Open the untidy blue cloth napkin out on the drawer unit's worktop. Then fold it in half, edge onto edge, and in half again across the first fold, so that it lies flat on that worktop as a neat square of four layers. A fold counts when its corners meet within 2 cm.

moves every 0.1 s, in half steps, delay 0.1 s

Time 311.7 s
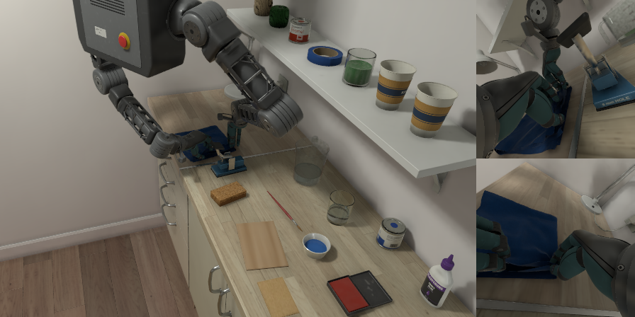C535 R502734609495599487489513599000t516541622i521555625m504554624r487551622e536645514 L479733593538584539442554439029t515475624i521432625m504431625r487431622e387674620

R499498497492504494500t500493502i500504501m500506501r500509500 Lt500503501
R499500497493504496500t500491502i500507501m500507501r500509500
R499500497493504496500m500505500
R499498497491502496500t500495500i500505500m500504500r500505500
R499498497492502494500t500497500i500502500m500503500
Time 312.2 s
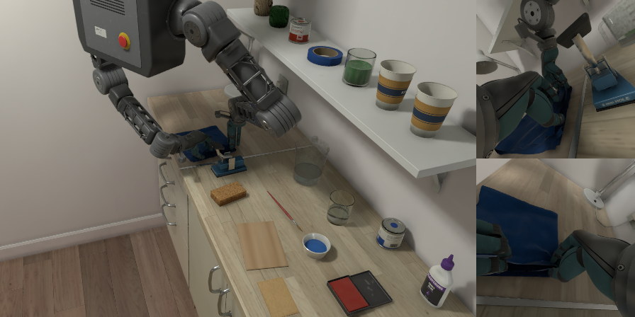C535 R502733608499598480493520598013t515533624i521561626m504561625r487561622e535647515 L479732593538584539442554439029t515475625i521432625m504431625r487431622e387674620

R499498497494502495500
R499496497
R499492497
R504492493
R506496487
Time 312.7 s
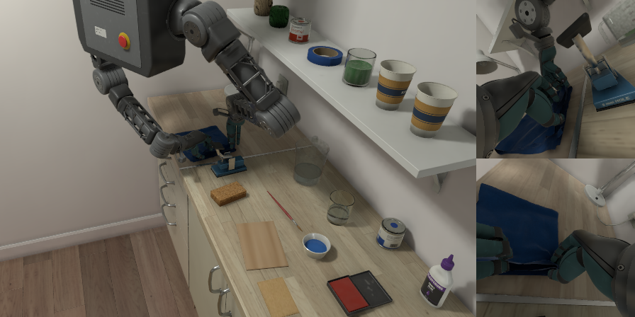C535 R502732607502597477495524597018t515531624i521563626m504564625r487564622e534647516 L479732593538584539442554439029t515475625i521432625m504431625r487431622e387674620

R508500484
R508502484
R507504486 Lt501503500
R505504489
R502506492
